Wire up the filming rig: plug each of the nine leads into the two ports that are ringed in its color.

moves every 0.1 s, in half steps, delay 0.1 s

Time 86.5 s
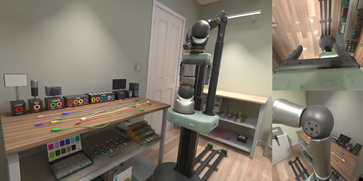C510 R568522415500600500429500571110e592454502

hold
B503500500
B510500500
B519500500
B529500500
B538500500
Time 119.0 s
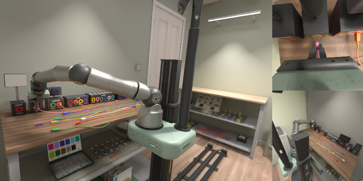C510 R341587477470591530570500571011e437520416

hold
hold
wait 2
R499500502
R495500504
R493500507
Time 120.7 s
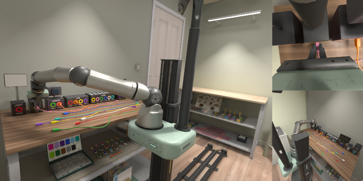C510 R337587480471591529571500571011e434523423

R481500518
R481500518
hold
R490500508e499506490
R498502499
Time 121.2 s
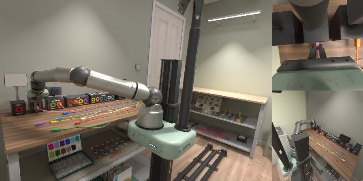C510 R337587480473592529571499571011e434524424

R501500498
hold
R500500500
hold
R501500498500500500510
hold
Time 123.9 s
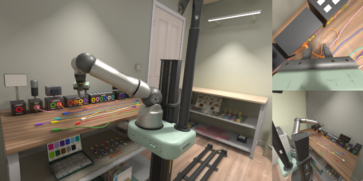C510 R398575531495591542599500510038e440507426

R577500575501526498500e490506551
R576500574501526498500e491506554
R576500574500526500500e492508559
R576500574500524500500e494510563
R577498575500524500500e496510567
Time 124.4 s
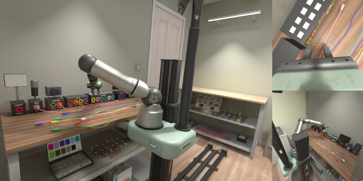C510 R420575552506591542599500485038e437508440

R576498574500526500500
R576502574500526500500
R576506574500526500500
R576514574500526500500e504526577
R572524572501526498500e505534575
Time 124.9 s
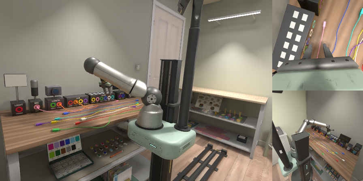C510 R441575572516591539592500462038e438511460

R568538564501524498500e507536572
R560548554500522500500e507540565
R543548540502516501500
R527542525
R512524511500502500500
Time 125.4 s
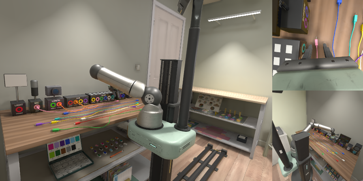C510 R458586589524591535582500443038e439521478

hold
R500500500
hold
R500502500500500500497
R501512503
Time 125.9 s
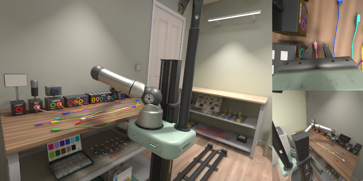C510 R459589590524591534582500442038e440522480

R502524504
R501528503
R500524500
R500516500
hold
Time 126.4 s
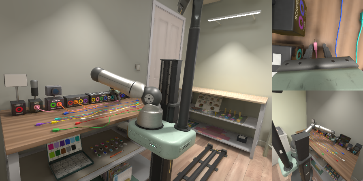C510 R460595590524591534582500442035e440524482

R500502500
R500502500500500500465
hold
hold
hold
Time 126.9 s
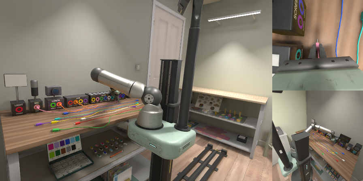C510 R460595590524591534582500442011e440525482

R500496500
R501478498
R501458496500496500500e501482488
R498452489500484500500
R492456483500472500500
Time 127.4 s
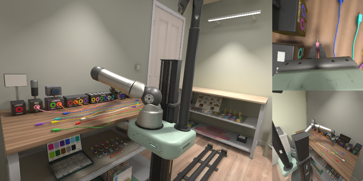C510 R460589590523591535583500445011e440523481

R485462476500466500500
R478468468500464500500
R475474462500464500500
R473480458500464500500
R470488458500464500500
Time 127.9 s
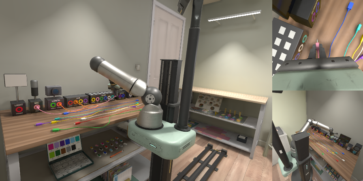C510 R454580581511591541597500475011e442508471

R468492457500464500500e514458461
R469494456500464500500
R469496456498464499500
R468498457498464499500
R468500457500464500500
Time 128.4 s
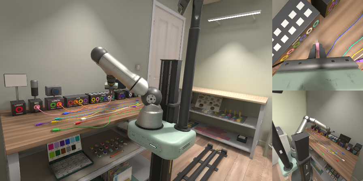C510 R446578570496591542600500509011e446495461

R467500459500464500500
R466502461500464500500e525466488
R462504463499464502500e523470491
R461506465499464502500
R459510471500464500500
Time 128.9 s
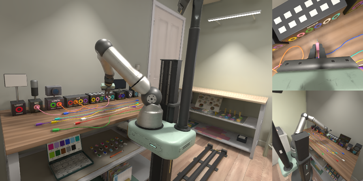C510 R436579559482591538590500543011e454485456

R457514478500464500500
R457520493500464500500
R460524507500468500500
R467526514499478502500
R473524518499490502500
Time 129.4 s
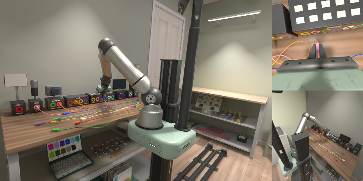C510 R425584556471591531572500569011e457483461

R486514514
hold
hold
hold
R498500503501498498500
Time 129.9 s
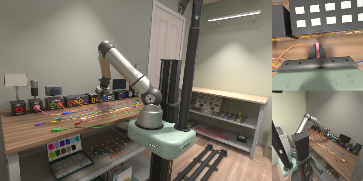C510 R422587558470591530571501571011e455486466

R496500509
R493500510
R491500511
R484500513
R482500517
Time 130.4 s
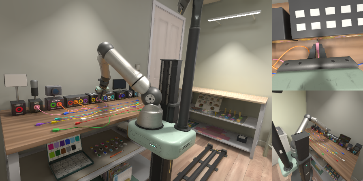C510 R420587561470591530570500571011e454487467

R484500516
R487500513
hold
hold
R493500507
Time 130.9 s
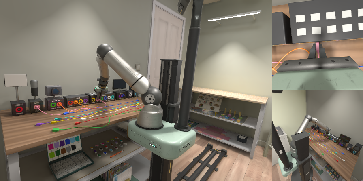C510 R419587563471591529570500571011e453490468

hold
R493500507
R487500513e492512502
R482500517
R481500518
R482500517
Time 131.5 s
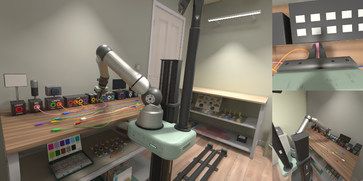C510 R418587563471592528570500571011e451491468

R490500508
R498500499
R501500498
R502500497
hold
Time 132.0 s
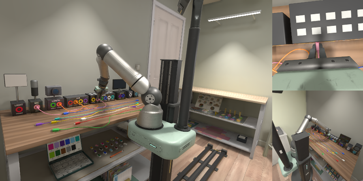C510 R418587563470591530570500571011e452490468

hold
R502500497500500500510
hold
hold
R500500500
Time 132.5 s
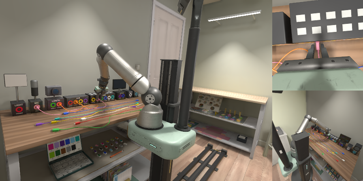C510 R419587562470590530570500571021e453489467

R505488496
R516470491498502499500
R531458494500512500500
R547458505500524500500
R561466517500532500510
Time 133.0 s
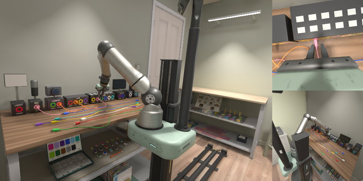C510 R423580561472590532575500567021e455486464

R568476531500536500500e498500496
R573486539500536500500e491510506
R572494543500536500500e490516515
R573498546500538500500e488522521
R570498547500538500500
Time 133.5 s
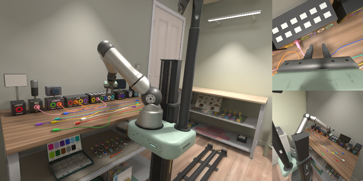C510 R443575571484590539593500538031e455485464

R570498547500536500500
R570500547500536500500
R572500548500538500500
R572498548501538498500e486538539
R570500547500536500500e487540542
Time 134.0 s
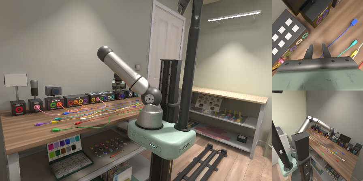C510 R462575584498591542600500503031e452492473

R568500545500536500500
R572500548500536500500
R572500548500536500500
R570502547500538500500
R570506547501538498500
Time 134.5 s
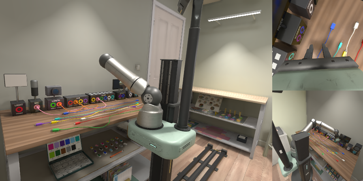C510 R482575597513591540595500468031e452502486

R568516545501536498500e512550558
R569524544500536500500e516554559
R564532540500536500500e521554559
R556540535500534500500e522552553
R544544527500526500500e521546545
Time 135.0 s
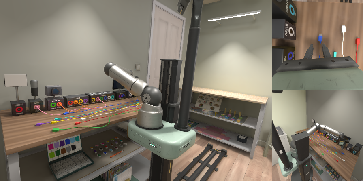C510 R500581608527591533578500438031e456515502

R533542519502516501500
R519530511
R509514504500502500500
hold
hold
